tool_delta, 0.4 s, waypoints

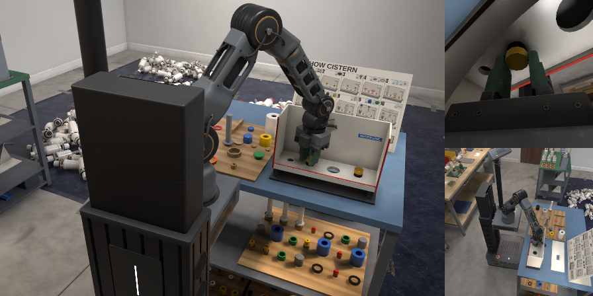R 298 618 1069, 0 100 0, 66 0 -75, 27. Base. Camera 701, 2 48 88, 100 -3 0

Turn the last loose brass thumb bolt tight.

R500499500500500507496 B500500500
